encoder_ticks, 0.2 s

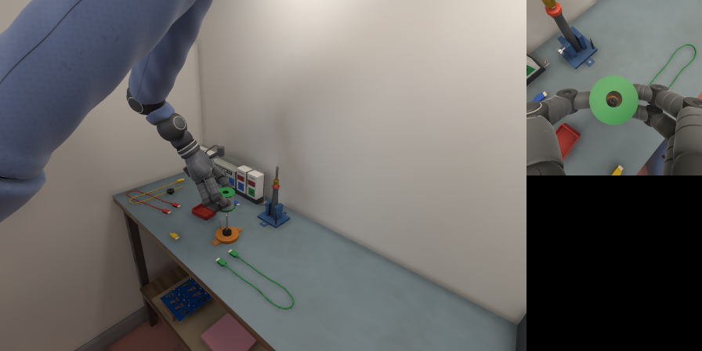R joints -8 136 -14 132 -73 5 -27, 391 -705 918, -20 -51 -84, -93 37 0, 40, tips 0 -34 159, 15 28 160, -15 28 161. Torso joints 513. Base. Camera -292 -547 1354, 83 -33 -45, -35 -94 4
1956,3595,1886,3551,1219,2104,1746,40,0,-34,159,15,28,160,-15,28,161,513,0,0,2048

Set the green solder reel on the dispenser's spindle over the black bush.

1943,3585,1886,3548,1222,2097,1747,25,0,-25,155,15,20,158,-15,21,157,513,0,0,2048
